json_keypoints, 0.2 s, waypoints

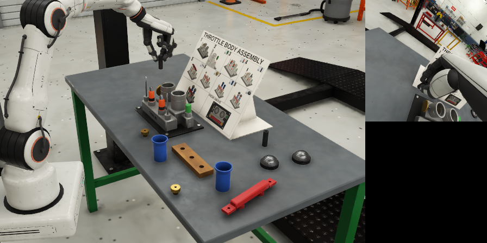R 470 574 186, 5 2 -100, 94 34 5, 8, tips 22 52 176, 34 79 178, 9 83 178, -14 60 81, -31 59 73. Base. Camera 401 -1045 764, 9 87 -48, 99 -10 0
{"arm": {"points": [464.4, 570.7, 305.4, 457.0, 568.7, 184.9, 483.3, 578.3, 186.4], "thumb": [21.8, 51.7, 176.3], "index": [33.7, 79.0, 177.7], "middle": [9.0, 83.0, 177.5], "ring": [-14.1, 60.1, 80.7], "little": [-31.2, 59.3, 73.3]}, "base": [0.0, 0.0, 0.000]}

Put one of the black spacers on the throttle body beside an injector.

{"arm": {"points": [445.1, 532.1, 329.6, 440.5, 530.1, 209.3, 458.8, 537.9, 210.1], "thumb": [22.6, 58.6, 174.3], "index": [32.8, 75.9, 176.7], "middle": [8.7, 79.8, 176.4], "ring": [-14.2, 60.4, 80.3], "little": [-30.7, 59.3, 72.9]}, "base": [0.1, 0.1, 0.000]}
